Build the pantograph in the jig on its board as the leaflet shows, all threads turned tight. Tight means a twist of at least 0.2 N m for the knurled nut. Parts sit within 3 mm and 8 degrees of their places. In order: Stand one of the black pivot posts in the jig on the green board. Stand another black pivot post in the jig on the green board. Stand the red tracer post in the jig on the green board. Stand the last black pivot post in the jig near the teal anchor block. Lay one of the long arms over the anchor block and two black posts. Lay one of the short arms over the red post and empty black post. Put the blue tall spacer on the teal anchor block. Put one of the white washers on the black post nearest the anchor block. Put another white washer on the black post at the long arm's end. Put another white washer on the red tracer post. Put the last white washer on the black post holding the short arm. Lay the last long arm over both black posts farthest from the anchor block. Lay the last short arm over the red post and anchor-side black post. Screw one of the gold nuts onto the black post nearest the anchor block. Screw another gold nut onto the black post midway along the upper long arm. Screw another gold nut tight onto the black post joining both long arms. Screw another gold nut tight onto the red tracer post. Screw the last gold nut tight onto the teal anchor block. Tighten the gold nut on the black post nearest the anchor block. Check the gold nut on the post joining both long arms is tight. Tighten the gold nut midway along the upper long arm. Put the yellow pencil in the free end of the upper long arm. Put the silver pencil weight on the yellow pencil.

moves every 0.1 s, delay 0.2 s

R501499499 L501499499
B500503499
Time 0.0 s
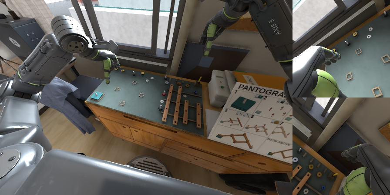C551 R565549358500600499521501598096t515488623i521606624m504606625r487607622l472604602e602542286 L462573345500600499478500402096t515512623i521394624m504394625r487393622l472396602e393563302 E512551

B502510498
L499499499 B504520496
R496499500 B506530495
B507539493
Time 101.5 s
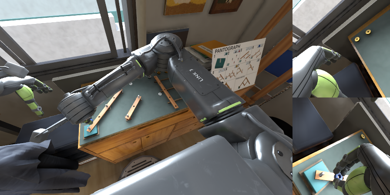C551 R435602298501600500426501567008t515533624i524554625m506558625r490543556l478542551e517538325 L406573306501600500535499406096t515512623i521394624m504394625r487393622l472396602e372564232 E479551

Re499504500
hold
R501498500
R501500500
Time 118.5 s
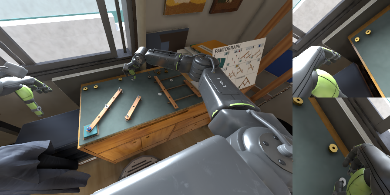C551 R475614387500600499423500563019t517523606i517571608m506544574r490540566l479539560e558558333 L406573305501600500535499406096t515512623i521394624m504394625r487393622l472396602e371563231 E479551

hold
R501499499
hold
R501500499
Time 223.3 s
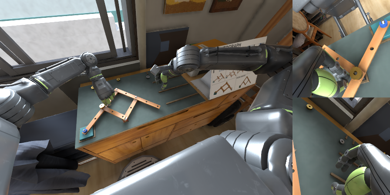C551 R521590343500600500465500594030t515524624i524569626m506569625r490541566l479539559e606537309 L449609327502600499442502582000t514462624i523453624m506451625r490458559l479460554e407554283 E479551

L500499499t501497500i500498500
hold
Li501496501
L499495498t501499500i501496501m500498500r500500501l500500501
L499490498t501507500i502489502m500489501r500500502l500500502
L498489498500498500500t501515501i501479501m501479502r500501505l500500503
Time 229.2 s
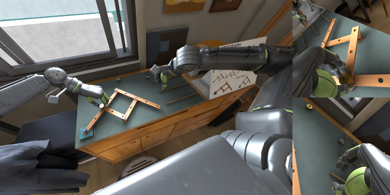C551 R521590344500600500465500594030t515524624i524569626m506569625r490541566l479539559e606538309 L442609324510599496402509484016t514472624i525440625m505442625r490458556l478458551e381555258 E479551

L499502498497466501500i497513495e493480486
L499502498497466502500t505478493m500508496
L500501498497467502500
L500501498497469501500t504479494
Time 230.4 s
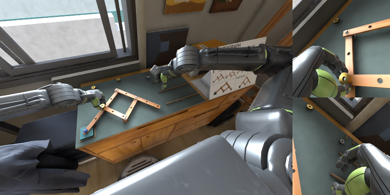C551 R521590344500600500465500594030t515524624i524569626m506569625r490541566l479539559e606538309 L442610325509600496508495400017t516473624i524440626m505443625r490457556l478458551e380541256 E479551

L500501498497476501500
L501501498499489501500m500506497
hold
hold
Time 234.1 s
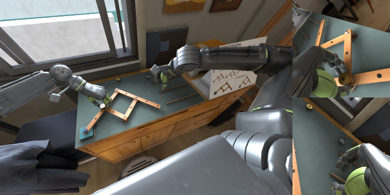C551 R521590344500600500465500594030t515524624i524569626m506569625r490541566l479539559e606537309 L443609324500600499400500504024t515475625i524437625m506435625r490459566l479461560e384556263 E479551

Lt501499500i499499500m500505500
Lm500505500
L499500499500496500500t501494499i499503499m500501499e499497499
L499500499500484501500t501486497i499507499m500504498r500500498l500500498e492493489
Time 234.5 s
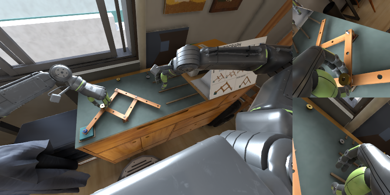C551 R521590344500600500465500594030t515524624i524569626m506569625r490541566l479539559e606537309 L444609324500600499400501502022t515476625i524439625m506440626r490459566l479461560e384556262 E479551

L499500499500471501500t501482496i499509498m500506497r500500497l501500497
L499499499501465500500t502484496i499507498
L499500500501464500500t503483496i499507498m499508497r500500497l501499497e488487481
L499500500500464500500t504481495i498508497m499509496r500500497
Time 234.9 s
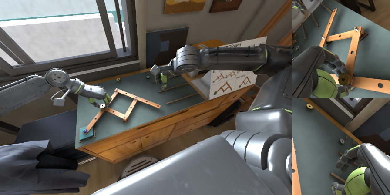C551 R521590344500600500465500594030t515524624i524569626m506569625r490541566l479539559e606538309 L443609324500600499404499472019t513474624i524440625m507440625r490460564l479461558e381554258 E479551

L499500499500464500500t504479494i498509497m499510495l500500498
L500500499500464500500r500500497l500500498
L500500499500465500500m499509496l500500498e500499499
L499500498500465500500r500499497l500499498
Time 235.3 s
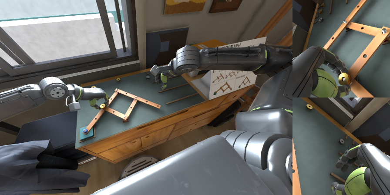C551 R521590344500600500465500594030t515524624i524569626m506569625r490541566l479539559e606538309 L443610324500600499432499427019t514474624i524440625m506440625r490460561l479461555e377548252 E479551

L499500499500464500500
L500500499500463501500
L500500499500463501500t504480494i498510496r499499498l500499498
L500500499500463500500
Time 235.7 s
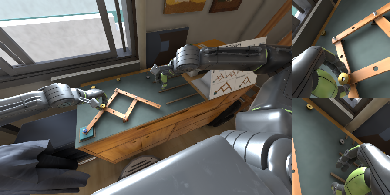C551 R521590344500600500465500594030t515524624i524569626m506569625r490541566l479539559e606537309 L443610324500600499478499403018t514474624i524440625m506440625r490459558l479460553e377548252 E479551

L500500499499463500500e518501527
L500500499499463500500r500498499l500499499
L500500499499465501500
L500500498500477501500
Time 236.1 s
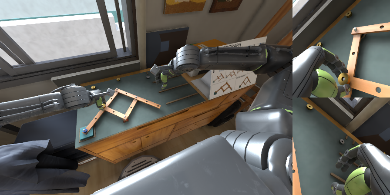C551 R521590344500600500465500594030t515524624i524569626m506569625r490541566l479539559e606537309 L443609324500600499532499405018t514474624i523440625m506440625r490458556l478459551e383549261 E479551

L500500498500491501500
L500500499499498500500
hold
hold
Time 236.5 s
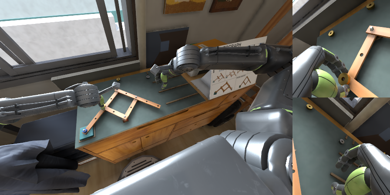C551 R521590344500600500465500594030t515524624i524569626m506569625r490541566l479539559e606537309 L442609324500600500556500417018t513474624i523440625m506440625r490457556l478458550e388550268 E479551

L501499499500505500500
L501499499500512500500
L500500499500524500500t506481495m500508497e485497482
L500500498500536500500
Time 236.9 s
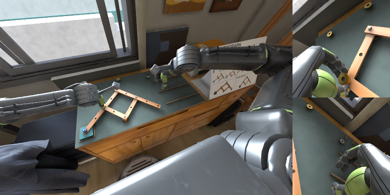C551 R521590344500600500465500594030t515524624i524569626m506569625r490541566l479539559e606537309 L443609324500600499552499414018t513473624i523440625m505441625r490457556l478458550e388550268 E479551

L500499498500543500500t503483495i499510497m500506497e480495470
L501500498500544499500
L501500498500543499500t499483495m500505498
L501500498500542499500e493490486
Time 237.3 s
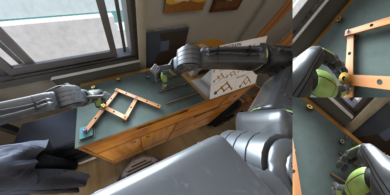C551 R521589344500600500465500594030t515524624i524569626m506569625r490541566l479539559e606537309 L443608324499600499500499400018t518473624i524439625m506442624r490457556l478458550e381548258 E479551

L501500499501538500500
L500500499501535500500
L500500499500534500500t499486497m500505498
L500499499500536500500t499485496e503518507
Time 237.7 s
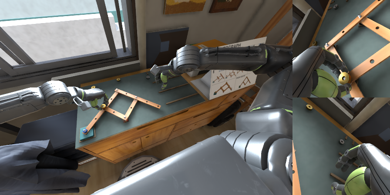C551 R521590344500600500465500594030t515524624i524569626m506569625r490541566l479539559e606537309 L443610324499600500444499417018t516473624i524439626m506441625r490457556l478458550e377546251 E479551

L501499498500537500500t499487497i498510497e505526510
L500500498500539500500t499489497i498509497m500503499
L500500496500543500500t499487497
L501500495499545500500t500485496m500504498
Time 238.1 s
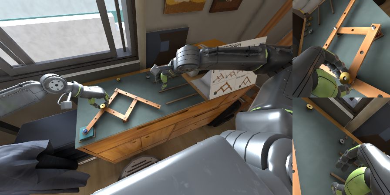C551 R521590344500600500465500594030t515524624i524569626m506569625r490541566l479539559e606537309 L443609324500600500410500457018t516473624i523438626m506443624r490457556l478458550e378552253 E479551

L501501493499545501500t500484495i500512496
L500501492499546501500e526502532
L499501491498544502500t501486496i501514496m500503499e528499531
L496500491498529502500t502492498e519498520
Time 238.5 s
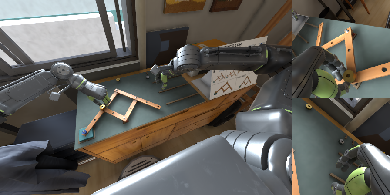C551 R521590343500600499465500594030t515524624i524569626m506569625r490541566l479539559e606537308 L444609325501600502402501520010t515466623i521437626m506447623r490457556l478458550e385558263 E479551

Le508500508
Lt502496499i500506498m500503499
Lt503495499i500506499
hold
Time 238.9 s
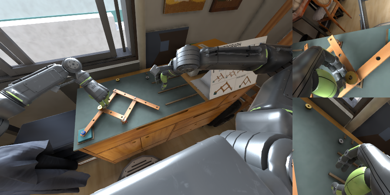C551 R520590343500600500465500594030t515524624i524569626m506569625r490541566l479539559e605537309 L444609324502600500414502552000t513458620i522447624m506448622r490457556l478458550e392558272 E479551

Lm500502500
L494502496t502499500i500501499m500499501r500501502l500501501
Lt501506502i500494500m500493502r500502506l501501503
Lt501511503i501490501m500489502r500504507l501502506
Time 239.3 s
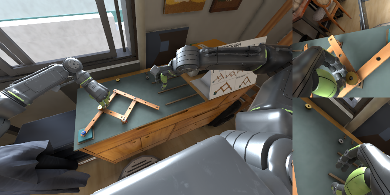C551 R520590343500600500465500594030t515524624i524569626m506569625r490541566l479539559e605537309 L444609324502600500415502552000t514458621i523448624m506449623r490457556l478458550e393558272 E479551

Lt502512504i501490502r500502507
Lt503514504i501491502r500501505
Lt505512503i501492501l500500502
Lt507509502i501493501r500500502l500500502
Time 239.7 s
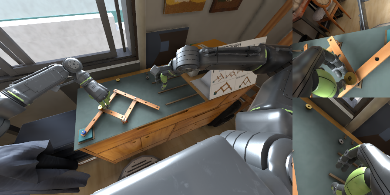C551 R520590343500600500465500594030t515524624i524569626m506569625r490541566l479539559e605537309 L444609324502600500415501552010t511464623i523441625m506438625r490460564l479460556e393558272 E479551

L498501498
L499499498t501499500i501496502l500500502
L499498499t499495499
L499496499t498495499
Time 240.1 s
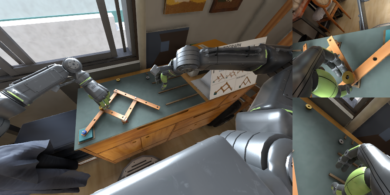C551 R521590344500600500465500594030t515524624i524569626m506569625r490541566l479539559e606538309 L444609324501600499415501552023t517475626i524436625m506438625r490460566l478460558e393558272 E479551

L499494498t498495499l501501501
L500493498t499495499i500501500
L500493499i500503499
Lt500496499i499504499
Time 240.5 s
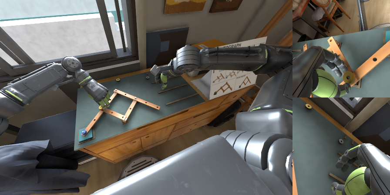C551 R521590343500600500465500594030t515524624i524569626m506569625r490541566l479539559e606538309 L443607323500600499415501552021t514471625i524433627m506438625r490460566l479461560e393557272 E479551

L499498499t500499500
Lt500501500
hold
Lt500507500i500494500m500494500
Lt500510500i500490500m500490500
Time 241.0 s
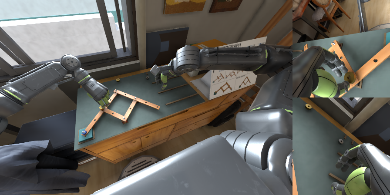C551 R521590343500600500465500594030t515524624i524569626m506569625r490541566l479539559e606538309 L443606323500600499414500552016t515468624i523437626m506438625r490460566l479461560e393556272 E479551

hold
hold
hold
hold
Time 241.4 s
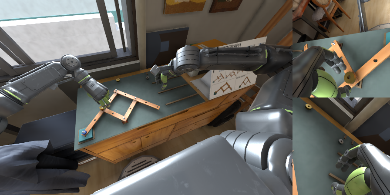C551 R521590343500600500465500594030t515524624i524569626m506569625r490541566l479539559e606538309 L443606323500600499414500552034t514477624i523428626m506428625r490460566l479461560e393556272 E479551

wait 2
R500501510500501500500t500497500i500503500m500503500 L493493498501495500500
R500503524500503500500 L486487496501488500500
R499506535500504500500t500498500 L477485495500481500500
R500507543500504500500 L470485494500475500500e475493470
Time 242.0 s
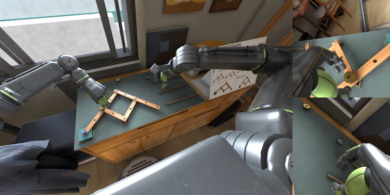C551 R521591347500600500466500594032t515523624i524571626m506570625r490541566l479539559e605538309 L441604323500600500412500547036t514478624i523427626m506428625r490460566l479461560e392556271 E479551

R500509548501505500500 L468485494500472499500e474491465
R501510548501505500500 L469486493500472499500e477493465
R501511547501505500500 L469487493500472500500e480493466
R501513547501505500500 L469488494500472500500
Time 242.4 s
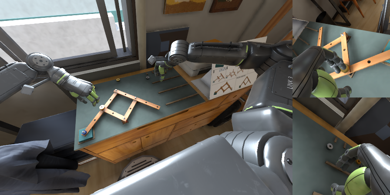C551 R521595367500600499473501596035t515522624i524572626m506572625r490541566l479539559e601538314 L429598321500600500401500511036t514478624i523427626m506428625r490460566l479461560e382553259 E479551

R501514547501505500500 L468488494500472500500
R501515546501506500500e475505516 L468489494500472500500
R501516546501505500500e472505516 L469491494500472500500
R501516542501504500500e472508515 L471492494500474500500
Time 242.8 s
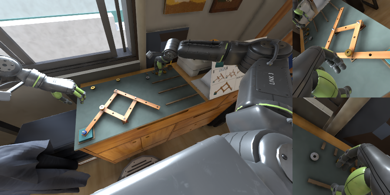C551 R522601388500600499480501598035t515522624i524572626m506572625r490541566l479539559e592540321 L415593319500600500405500468036t514478624i523427626m506428625r490460566l479461560e374550244 E479551

R501516530501504500500e478509511 L477493495500480500500
R501514517 L485495496500486500500
R501508506 L494497497500493500500
hold
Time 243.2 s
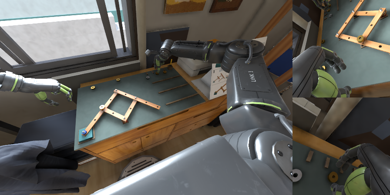C551 R523608403501600499486501599035t515522624i524572626m506572625r490541566l479539559e581542327 L404590317501600500422500438036t514478624i523427626m506428625r490460566l479461560e370548232 E479551

hold
hold
L500499500
hold
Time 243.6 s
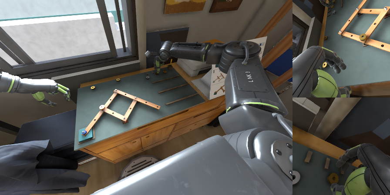C551 R523610404500600500486500599035t515522624i524572626m506572625r490541566l479539559e580544327 L403590317501600500424500435036t514478624i523427626m506428625r490460566l479461560e370548230 E479551

R501503500 Le500496500
R502509500500500501500
R502513500
R502515499
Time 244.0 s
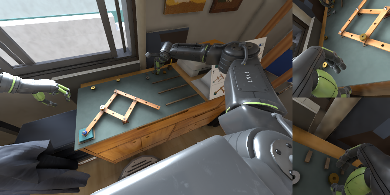C551 R523612405500600500486500599035t515522624i524572626m506572625r490541566l479539559e580545328 L403591317501600500424500435036t514478624i523427626m506428625r490460566l479461560e370549230 E479551

R500509499500501500500
R500503499
hold
R501499499
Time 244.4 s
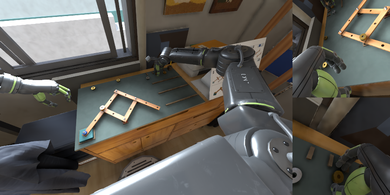C551 R523617405500600500487500599035t515522624i524572626m506572625r490541566l479539559e579547328 L403591317500600500424500435036t514478624i523427626m506428625r490460566l479461560e370548230 E479551

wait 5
Rt500505500i500494500m500495500
hold
Rt500505500i500493500m500495500
Rt500504500i500493500m500495500
Rt500504500i500493500m500495500
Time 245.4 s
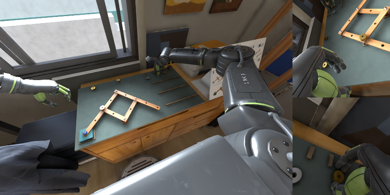C551 R523618405500600500487500599028t515525624i524568626m506568625r490541566l479539559e579547328 L403591317501600500424500435036t514478624i523427626m506428625r490460566l479461560e370548230 E479551

Rt500504500i500493499m500495500
Rt500501500i500497499m500499500
Rt501508498i499496498m500497498r500500499l500501499
Rt502514496i498494498m499495497r500500497l500500498
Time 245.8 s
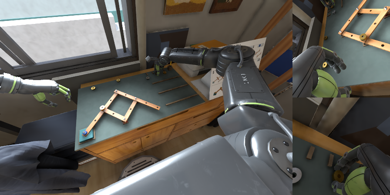C551 R523618405500600500487500599021t515527625i524562626m507564626r490541566l479539559e579547328 L403591317501600500424500435036t514478624i523427626m506428625r490460566l479461560e370548230 E479551

Rt502518495i498492498m499493497l501500497
Rt502516495r500500497l501500497
Ri499491497r500500497
Rl500500498
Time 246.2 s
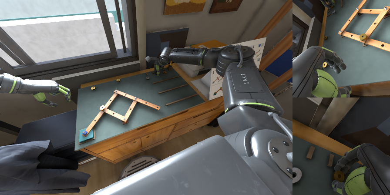C551 R523618405500600500487500599019t515529624i524561626m506563625r490541563l479539558e579547328 L403591317501600500424500435036t514478624i523427626m506428625r490460566l479461560e370548230 E479551

Rt501515496m500492497r500500497l500500498
hold
R500494498500498500500r500501497l500501498
R499487497500496500500
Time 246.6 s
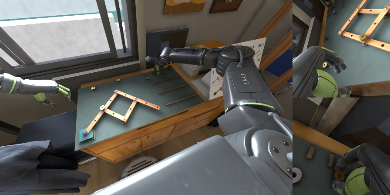C551 R523618405500600500487500599018t515529624i524561626m506563625r490540560l479539555e579547328 L403591317501600500424500435036t514478624i523427626m506428625r490460566l479461560e370548230 E479551

R497483491500490500500
R493486483500481500500r499501498l500501498
R489488478500474500500e513495494
R487490476500471500500
